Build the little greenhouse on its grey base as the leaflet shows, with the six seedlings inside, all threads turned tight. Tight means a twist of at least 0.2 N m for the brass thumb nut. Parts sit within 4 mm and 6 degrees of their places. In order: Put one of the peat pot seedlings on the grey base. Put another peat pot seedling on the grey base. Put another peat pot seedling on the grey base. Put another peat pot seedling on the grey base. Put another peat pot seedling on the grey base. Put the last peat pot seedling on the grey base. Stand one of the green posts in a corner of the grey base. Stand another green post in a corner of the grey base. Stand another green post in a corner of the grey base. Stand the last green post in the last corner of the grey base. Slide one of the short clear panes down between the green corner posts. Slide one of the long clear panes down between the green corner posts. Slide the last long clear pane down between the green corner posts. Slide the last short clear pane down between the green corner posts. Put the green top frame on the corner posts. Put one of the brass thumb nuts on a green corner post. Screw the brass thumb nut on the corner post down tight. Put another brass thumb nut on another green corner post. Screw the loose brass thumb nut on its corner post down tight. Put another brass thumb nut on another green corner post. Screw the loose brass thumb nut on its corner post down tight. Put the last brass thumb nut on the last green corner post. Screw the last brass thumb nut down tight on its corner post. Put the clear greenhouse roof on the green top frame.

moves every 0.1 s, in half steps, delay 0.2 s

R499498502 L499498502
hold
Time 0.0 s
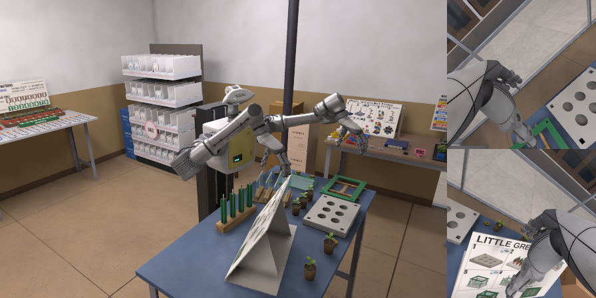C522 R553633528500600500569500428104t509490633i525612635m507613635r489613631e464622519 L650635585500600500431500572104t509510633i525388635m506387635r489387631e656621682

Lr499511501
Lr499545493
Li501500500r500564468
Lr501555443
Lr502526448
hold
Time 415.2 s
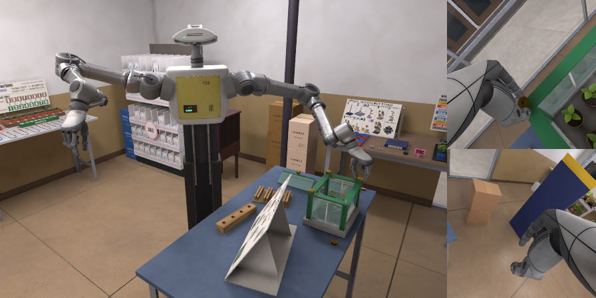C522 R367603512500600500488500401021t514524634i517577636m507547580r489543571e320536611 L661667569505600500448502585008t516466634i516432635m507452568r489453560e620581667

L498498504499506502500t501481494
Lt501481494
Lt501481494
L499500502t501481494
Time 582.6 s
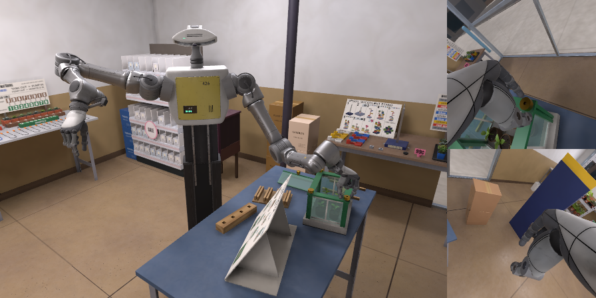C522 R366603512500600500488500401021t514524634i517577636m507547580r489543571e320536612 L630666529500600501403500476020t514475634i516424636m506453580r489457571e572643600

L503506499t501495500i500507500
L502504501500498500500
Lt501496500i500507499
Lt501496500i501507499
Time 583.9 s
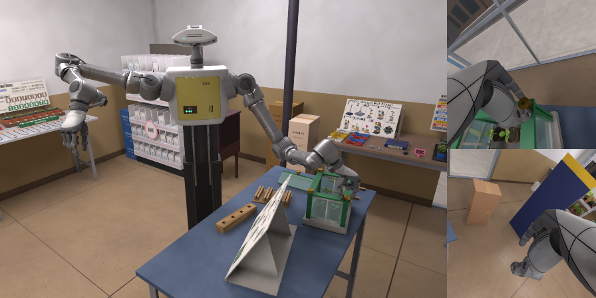C522 R366603512500600500488500401021t514524634i517577636m507547580r489543571e320536612 L631668529501600502405500533009t516468634i517434635m507453576r489457567e581644617

L501498503496604503500t501481494m500500497r500499497
L499498502498604504500t501481494m500500497r500499497
L499498502498604504500t501481494m500500497r500499497
L500498504498604504500t501481494m500500497
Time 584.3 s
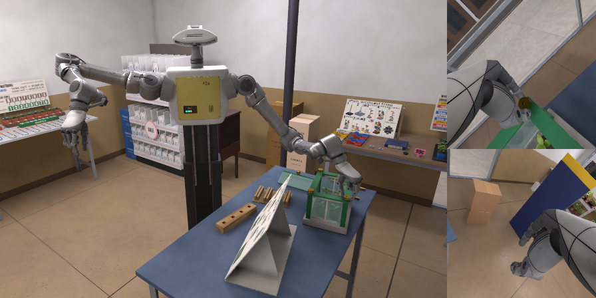C522 R366603512500600500488500401021t514524634i517577636m507547580r489543571e320536611 L631668528501600502456499590009t516468634i517433635m507453572r489456563e596635633

L500498504498604504500t501481494m500500497r500499498e563420492
L503498504500602504500t501481494m500499498r500499498
L503498504500602504500t501482494m500499498e528444429
L501496503501602503500t501482494
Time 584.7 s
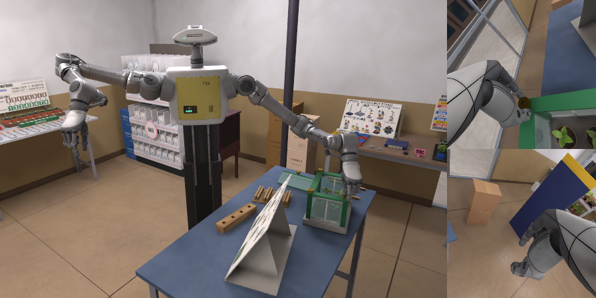C522 R366603512500600500488500401021t514524634i517577636m507547580r489543571e320536611 L631668528502600501523499597009t516468634i517433635m507453569r489455561e609618632

L500496504501600503500t501482494r500499500
L500498504501596503500t501482494
L500496504502592501500t501482495
L500496504504584502500t501483495
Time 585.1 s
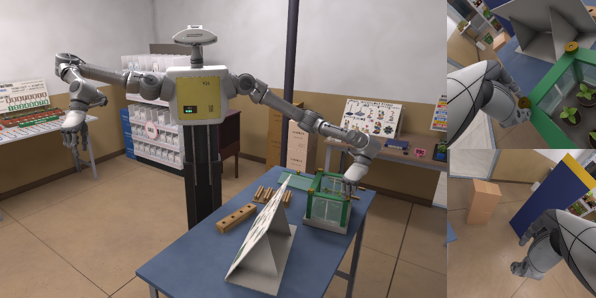C522 R366603512500600500488500401021t514524634i517577636m507547580r489543571e320536611 L631668528501600500583499556009t516467633i516433635m507452568r489453560e610609612

L500496504504550500500t501483495
L500496504503518499500t501483494
Lt501482494
Lt501482495
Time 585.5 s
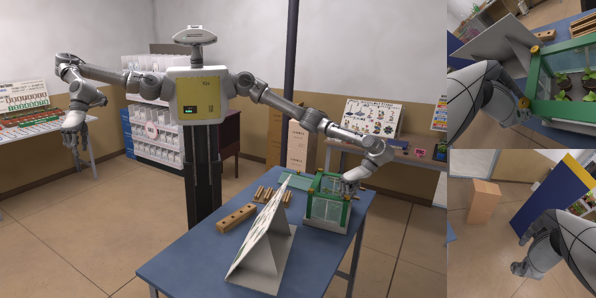C522 R366603512500600500488500401021t514524634i517577636m507547580r489543571e320536612 L631668528500600500599500511009t516467634i517433635m507452568r489453560e607603596

L500498504500500500500t501483495
Lt501483495
Lt501482494
Lt501482494
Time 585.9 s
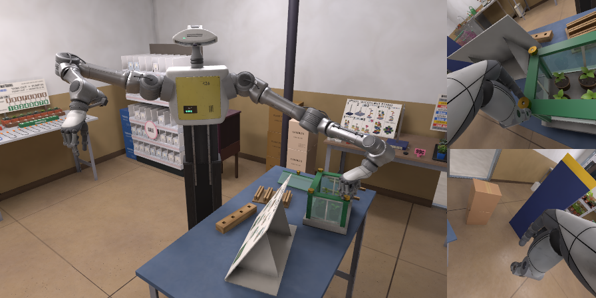C522 R366603512500600500488500401021t514524634i517577636m507547580r489543571e320535612 L631668528500600500600500509009t516467634i517433635m507452568r489453560e606603595

Lt501485495i503517494
Lt500494498i501507498
L500496504501498498500t500501500i500499500
L500494504501496498500
L500492504501492498500t500501500
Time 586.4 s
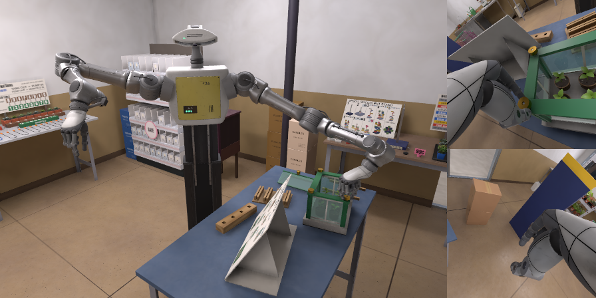C522 R366603512500600500488500401021t514524634i517577636m507547580r489543571e320536612 L631668528500600500600500510010t516468634i516431635m507452568r489453560e606603596

L498492504500472500500t500501500i500501500
L499494502500448500500t499503500i500499500
L499496502498430499500t499503500i500497499
L498498504498416499500
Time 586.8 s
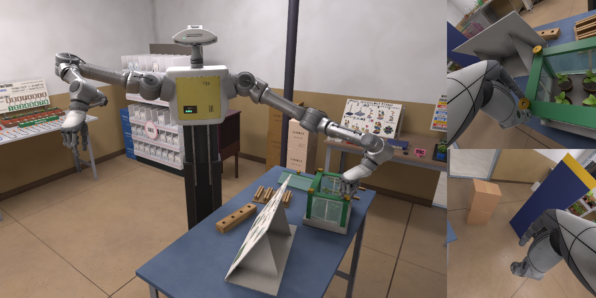C522 R367603512500600500488500401021t514524634i517577636m507547580r489543571e320536612 L631667528501600502593498536014t515470634i516429636m507452568r489453560e609606604

L498498504497408501500
L499498502496404500500
L497498501496400500500i500500501m500501504r500502504
L497498501496400500500i500499501m500502507r500501505
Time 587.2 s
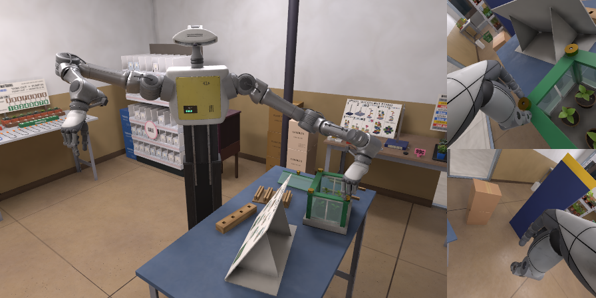C522 R367603512500600500488500401021t514524634i517577636m507547580r489543571e320536611 L631667529501600502557498582016t515472634i516427635m507452568r489453560e611613625

L497496501496402498500m500501509r500501506e467556550
L496498500496404498500t500501500m500500506r500501506
L496498500496404498500m500499504r500501505
L497498501496402498500r500502504e434576475
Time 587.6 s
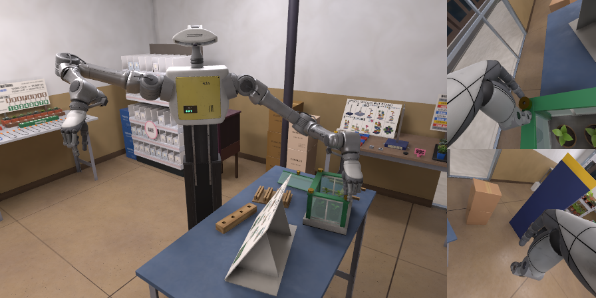C522 R366603512500600500488500401021t514524634i517577636m507547580r489543571e320536611 L631667529500600502487498599016t515472634i516426636m507453576r489455567e605624637

L498498499497400496500m500500502r500501503
L498498499499398497500m500500502
L498498499499400497500m500500502
L497498501502400496500m500500502
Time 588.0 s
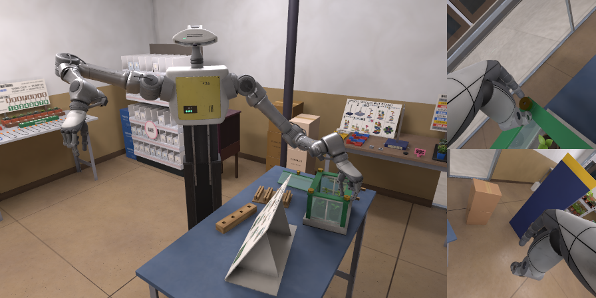C522 R366603512500600500488500401021t514524634i517577636m507547580r489543571e320536611 L631667529499600500424499564017t515473634i516426636m507453578r489457571e591639628

L497498501502400496500
L498498499502402496500e452498394
L496498498502432496500
hold
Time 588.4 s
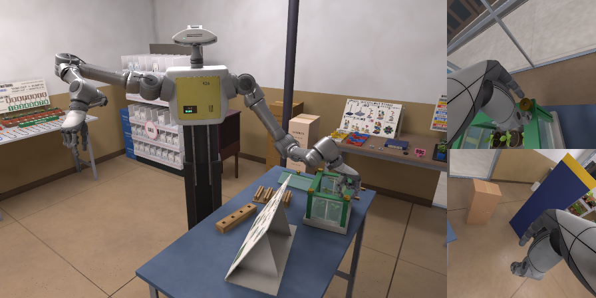C522 R366603512500600500488500401021t514524634i517577636m507547580r489543571e320536611 L631667529500600500400500490017t515473634i516426636m507453580r489456571e579642609

L500498504503494499500
hold
L501498503500500500500i500502500
L501502503t501497501i500505500
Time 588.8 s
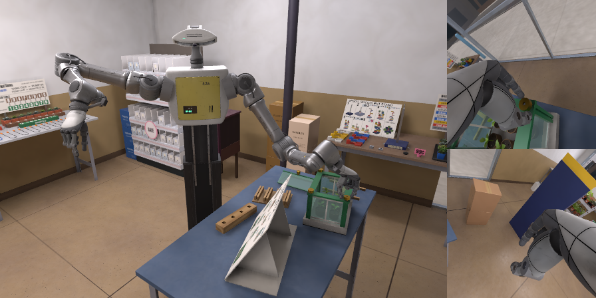C522 R366603512500600500488500401021t514524634i517577636m507547580r489543571e320536612 L630667529500600501401501484017t515473634i516426636m507453580r489456571e577642605

L501506503i500506500
Lt501496501i500506500
Lt501495500i500506500
L503500504500504500500t501495500i500501500
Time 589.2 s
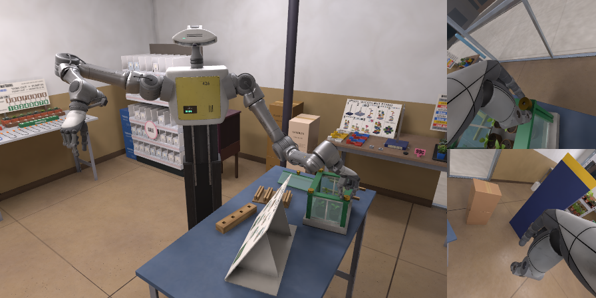C522 R366603512500600500488500401021t514524634i517577636m507547580r489543571e320536611 L631667529501600501401501484012t515470635i517431636m507453580r489456571e577642605

L501500503500508500500t500496499i500505499
L500500504500528500500t501489497i502512496m500500498r500500498
L501500503499552502500t501482494i503519493m500500496r500500497
L503500504499574502500t502480493i504522492r500500497
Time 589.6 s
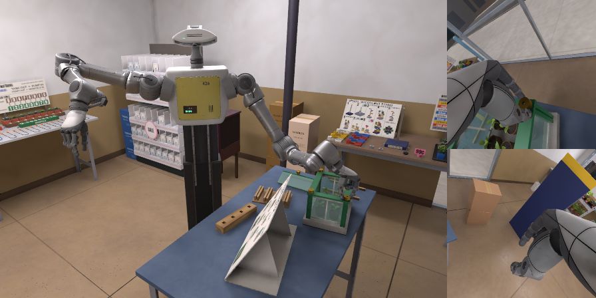C522 R366603512500600500488500401021t514524634i517577636m507547580r489543571e320536611 L631668529501600501400501499009t515468634i516432636m507453579r489456571e578643608

L502498505499592502500t502479493m500500496r500500497e552486590
L500498504499600502500t502479494m500500497r500500497
L500498504499602502500t502480494m500500497r500500497
L501498503499602502500t502480494m500500497r500499497
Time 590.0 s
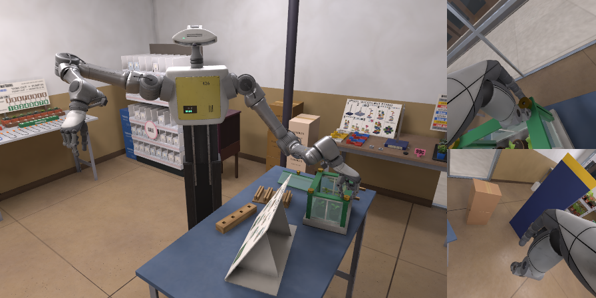C522 R366603512500600500488500401021t514524634i517577636m507547580r489543571e320535611 L631668529501600502422500563008t516467634i517433635m507453575r489456567e589640625

L501498503498602504500t502480493m500500497r500499497
L500498504498600504500t502480493m500500497r500499497
L502498505498598504500t502480493m500500497r500499497
L502498505500598504500t502480494m500500497
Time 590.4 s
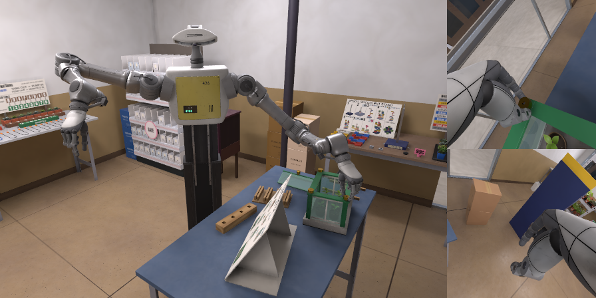C522 R366603512500600500488500401021t514524634i517577636m507547580r489543571e320536611 L631668529502600502477499597008t516467634i517433636m507453572r489455563e603627637

L502498505500598504500t502481494m500499497r500499498e538438457
L502498505500598504500t502481494r500499499
L500498504501600503500t501481494m500499499r500499499
L500498504501598503500t501481494
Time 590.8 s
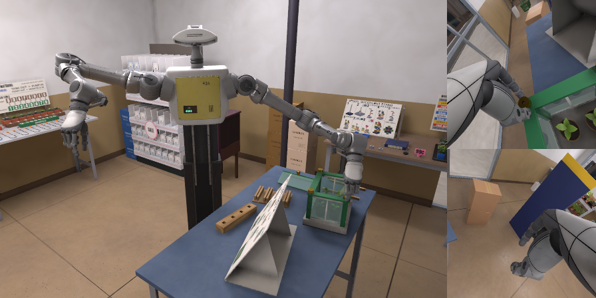C522 R366603512500600500488500401021t514524634i517577636m507547580r489543571e320536611 L631668529501600501556499583008t516466634i517432636m507452568r489454561e612613629

L502498505501596503500t501481494
L502498505502590501500t501481494
L499498506504584500500t501481494
L499496506504556500500t501482494
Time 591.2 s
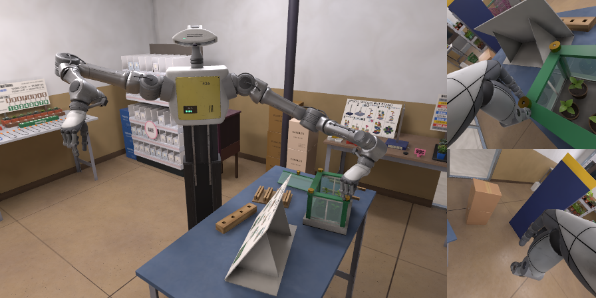C522 R366603512500600500488500401021t514524634i517577636m507547580r489543571e320536611 L631668528500600499596500528008t516466634i517432636m507452568r489454560e610606607

L501496507503522499500t501481494
Lt501481494
Lt501481494
L500498504500500500500t501481494
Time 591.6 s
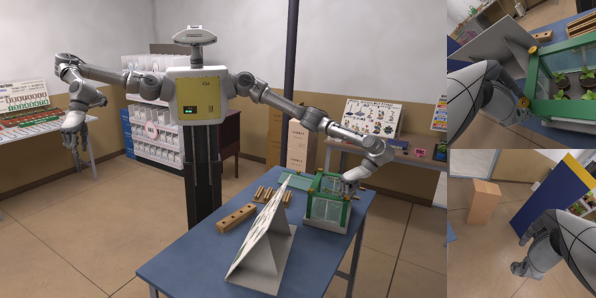C522 R366603512500600500488500401021t514524634i517577636m507547580r489543571e320535612 L631668529500600500599500510008t516466634i517432636m507452568r489454560e608602597

L498498504t501481494
Lt501481494
Lt501481494
L498498504500500500500t501481494
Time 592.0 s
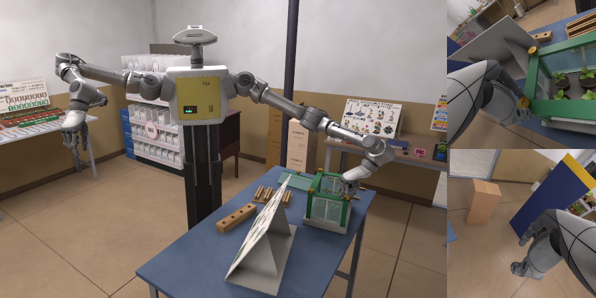C522 R366603512500600500488500401021t514524634i517577636m507547580r489543571e320536612 L630668528500600500600500510008t516467634i517432636m507452568r489454560e607602597

Lt501481494
Lt501481494i503522492
Lt501481494
Lt501481494
L500498504t501489497i502512496
L502498505501498498500t500499500i500501500
L501496507501496498500t500501500i500499500
L499494506501496498500
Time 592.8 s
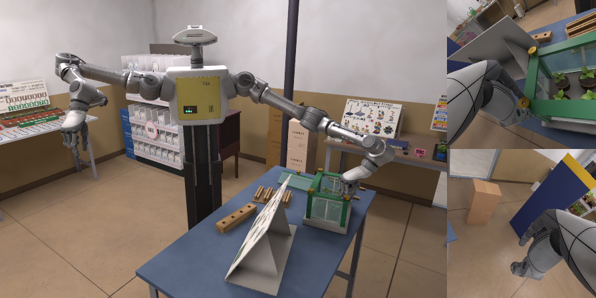C522 R366603512500600500488500401021t514524634i517577636m507547580r489543571e320536612 L630668528500600500600500509009t516467634i516432636m507452568r489454560e607602596

L498494504500482500500t500501500
L499496502500458500500t500501500i500500499
L499498502500436500500t499505500i500497500
L498496504498420499500i500495500m500501505r500502505
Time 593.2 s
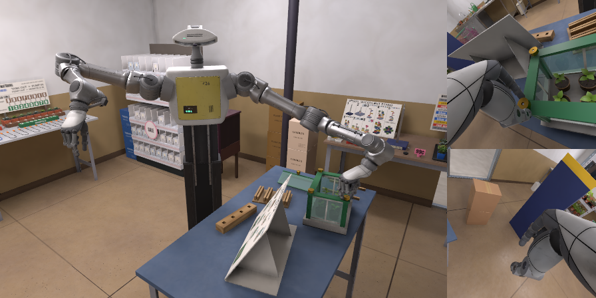C522 R367603512500600500488500401021t514524634i517577636m507547580r489543571e320536612 L631667529501600501597499525012t515469634i516429636m507452568r489454560e609604603

L498496504498410499500i500495500r500501506
L499496502496404500500t500501500i500498500m499499508r500501506
L499496502496402500500m499500507r500501506
L497498501496402500500i500502500m500500503
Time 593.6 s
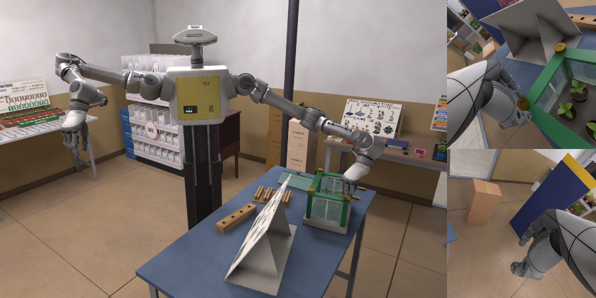C522 R367603512500600500488500401021t514524634i517577636m507547580r489543571e320536612 L631667529501600503569497572018t515473634i516424636m507453572r489455565e613610625

L496498500496404500500m500500502r500501504e481542562
L496496500494406499500m500500502
L496496498495406497500e452570513
L498498499496406498500m500500502
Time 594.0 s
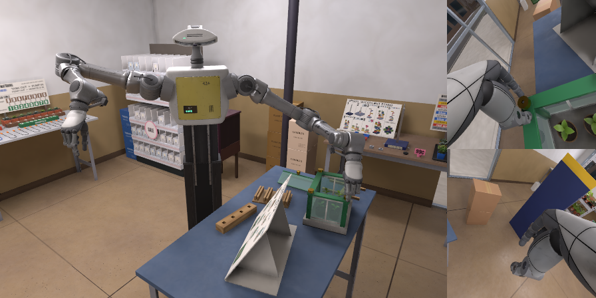C522 R366603512500600500488500401021t514524634i517577636m507547580r489543571e320536611 L631667529500600502504498600018t515473634i516425636m507452577r489456571e609618639

L497498501499402497500m500500502
L497498501499400497500
L496496498499400497500
L496498498499400497500
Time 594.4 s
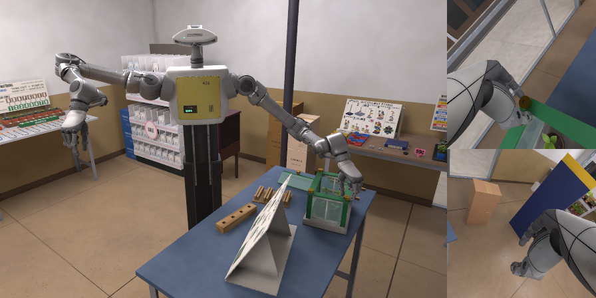C522 R367603512500600500488500401021t514524634i517577636m507547580r489543571e320536611 L631667529499600501438499578017t515473634i516426636m507453580r489456571e597634633

L498498499500400496500
L497498501502400496500
L497496501501418498500
L498496499501458498500
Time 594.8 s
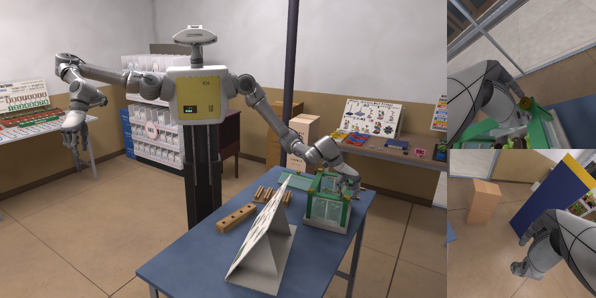C522 R366603512500600500488500401021t514524634i517577636m507547580r489543571e320536611 L631667529500600500401500515017t515473634i516426636m507453580r489456571e583641614

L499498502
hold
L501498503
hold
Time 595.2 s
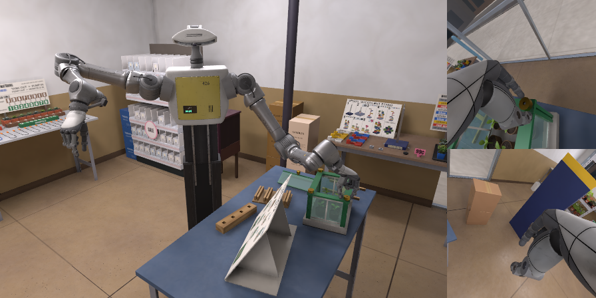C522 R366603512500600500488500401021t514524634i517577636m507547580r489543571e320535612 L630667529500600500401500487017t515473634i516426636m507453580r489456571e580641608

hold
hold
L502498501
hold
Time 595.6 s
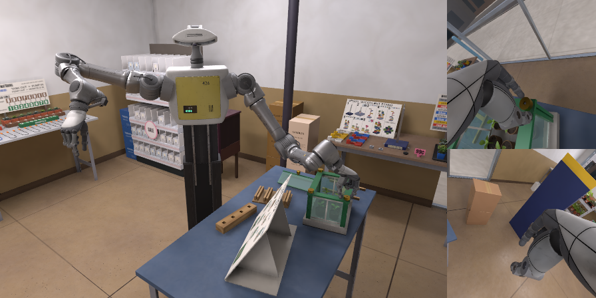C522 R366603512500600500488500401021t514524634i517577636m507547580r489543571e320536611 L630667529500600500401500488017t515473634i516426636m507453580r489456571e580641607

hold
hold
L501502503t500498500i500503500
L501506503t501495500i500506500
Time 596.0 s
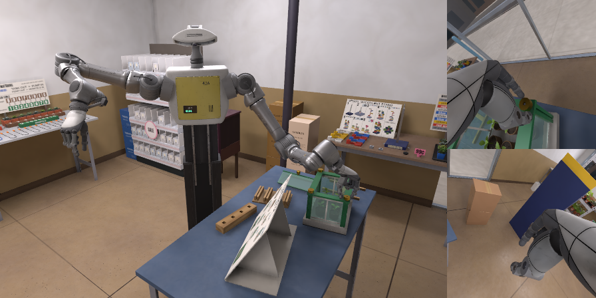C522 R366603512500600500488500401021t514524634i517577636m507547580r489543571e320536611 L631667529500600500401500488017t515473634i516426636m507453580r489456571e580641607

Lt501495500i500506500
Lt501495500i500507500
L501498503500504500500t500501500i501507500
L501498503500510500500t500496499i501506498e512498511
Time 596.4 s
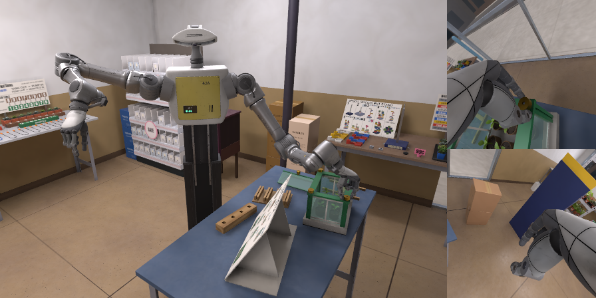C522 R366603512500600500488500401021t514524634i517577636m507547580r489543571e320536611 L631668529500600500401500488011t515469634i516431636m507453580r489456571e580641608

L501500503500532500500t501487496i502513495m500500497r500500497
L501500503500556500500t502479494i503518493
L501498503500578500500t502478493i503519493m500500496r500500497
L501498503499592502500t502479493m500500497r500500497
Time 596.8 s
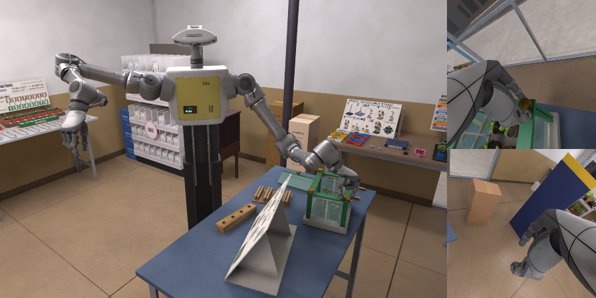C522 R366603512500600500488500401021t514524634i517577636m507547580r489543571e320536611 L631668529501600501400501505010t515469634i517433635m507453579r489456570e585641615

L501498503499598502500t502480493m500500497r500500497e561464586
L500498504499600502500t502480494m500500497r500500497
L500498504498600504500t501481494m500500497r500499497
L501498503498598504500t501481494i503520493m500500497r500499497
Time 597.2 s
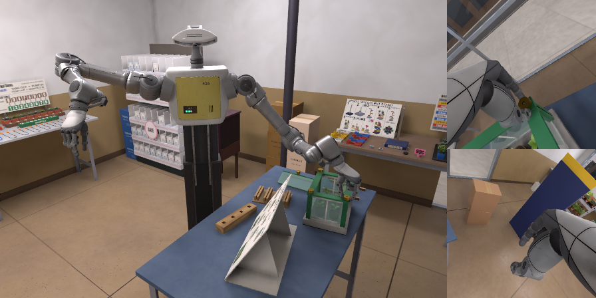C522 R366603512500600500488500401021t514524634i517577636m507547580r489543571e320536611 L631668529501600502432500573008t516467634i517433635m507452575r489456566e597634632

L501498503498596504500t502481494m500500497r500499497
L498498504498594504500t502482494m500500497r500499497
L495498504500592504500t501483494i504522492m500500497e542430479
L497496505501594503500t501484495m500500497r500499498
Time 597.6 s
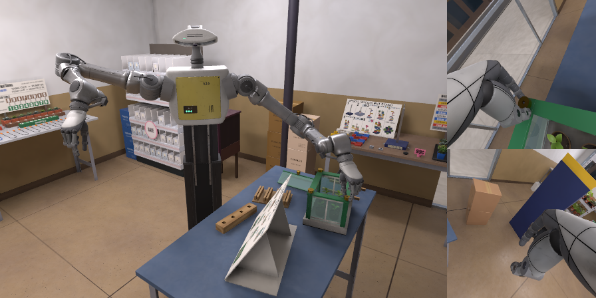C522 R367603512500600500488500401021t514524634i517577636m507547580r489543571e320536611 L632668529501600501488499599008t516466634i516431636m507452572r489455562e610617638

L499496506501596503500t501484495m500499498r500499499
L500498504501596503500t501483495
L500496504501596503500t501483495m500499499
L498496504501594503500t501483495
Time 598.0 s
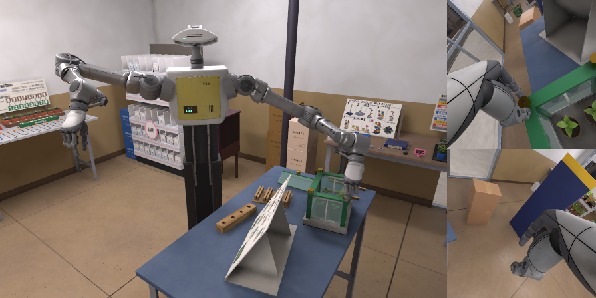C522 R366603512500600500488500401021t514524634i517577636m507547580r489543571e320536611 L631668529502600501562499578008t516466634i516431636m507451568r489454560e614608626

L500498504502588501500t501483495
L499496506504578502500t501483494
L498496508504548502500t500485495
L499496511504518500500t500485495
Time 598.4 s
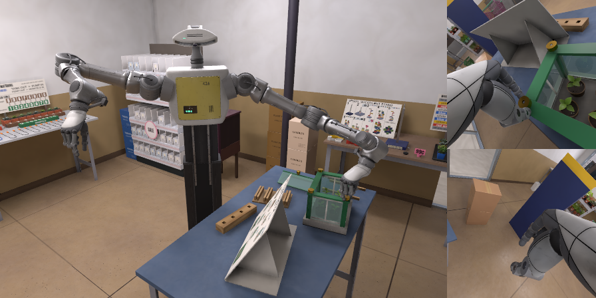C522 R366603512500600500488500401021t514524634i517577636m507547580r489543571e320536612 L631668528501600499595500531008t516465634i516430636m507451568r489454560e610603602

Lt500484495i504523492
L499498515t500485495
Lt500485495
L498496504500500500500t500485495
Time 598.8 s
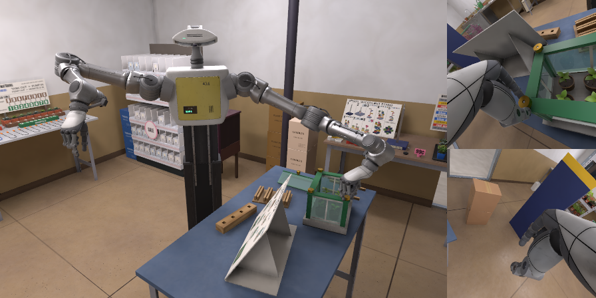C522 R367603512500600500488500401021t514524634i517577636m507547580r489543571e320535612 L631668527500600499598500518008t516465634i516430636m507451568r489454560e609602599

Lt500485495
L497496505t500484495
Lt500484495
L498498504500500500500t500484495
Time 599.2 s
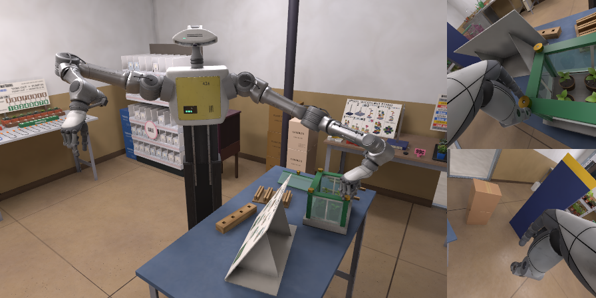C522 R367603512500600500488500401021t514524634i517577636m507547580r489543571e320535612 L631668527500600499598501518008t516466634i516431636m507451567r489454560e609602599

Lt500484495
L498496504t499484495
Lt499484495
L498498504500500500500t499484495i504523492
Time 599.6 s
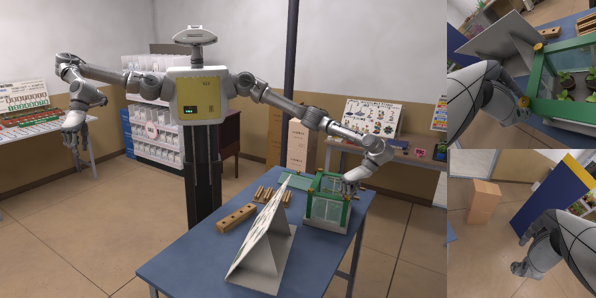C522 R367603512500600500488500401021t514524634i517577636m507547580r489543571e320536612 L631668527499600498598501519009t516466634i516431636m507451567r489454560e609602599

Lt499484495
Lt499484495
Lt499484495
Lt499484495
L499496506t499491497i502513496
L499496511504504497500t500499500i500501500
L497496514505504498500t500501500i500499500
L493494514
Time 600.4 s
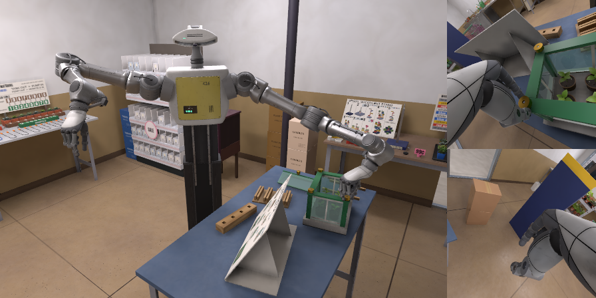C522 R367603512500600500488500401021t514524634i517577636m507547580r489543571e320536612 L631668527500600499598500518009t516466634i516430636m507451567r489454560e609602599

L490494515t500501500i500499500
L494494511500498500500
L498496504500484500500t499504500i500497500
L498498499500460500500t499506500i500495499m500501505r500502505
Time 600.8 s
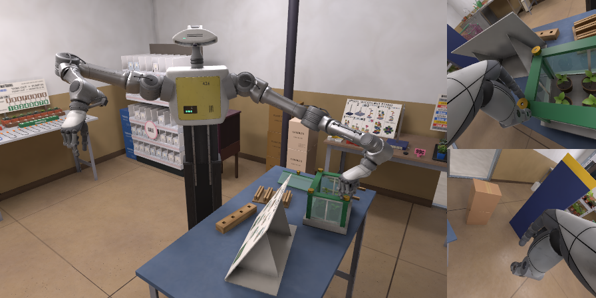C522 R367603513500600500488500401021t514524634i517577636m507547580r489543571e320535612 L630667530500600500598500520012t516468634i516428636m507451567r489454560e610602602

L498500499500438500500i500496499m500501504
L500498504498424499500m500501509r500500507
L500498504498414499500m500501508r500501506
L500498504497408501500m500502505r500501505
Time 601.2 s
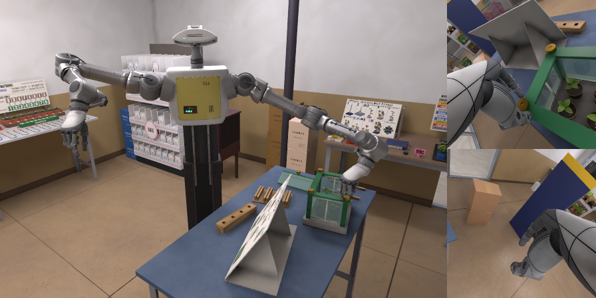C522 R367603512500600500488500401021t514524634i517577636m507547580r489543571e320536611 L630667529501600502582498557019t515474634i516424635m507452572r489455565e613606616

L498498504496408498500m499501503r500502504
L497498501496408498500m499500502
L496498500496410500500
L496498500496414500500i500501500e474550536
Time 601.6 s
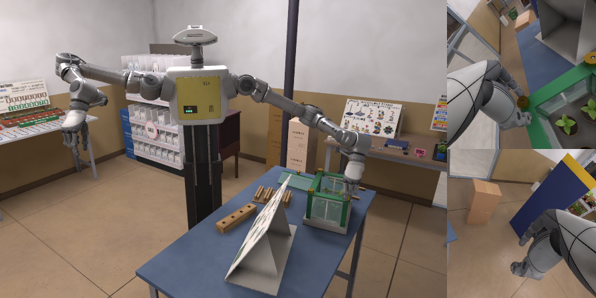C522 R367603512500600500488500401021t514524634i517577636m507547580r489543571e320536611 L630667529500600502519498598019t515474634i516424635m506454579r489457571e615609635

L497498501496434498500
L497498501496466498500
hold
L499498502
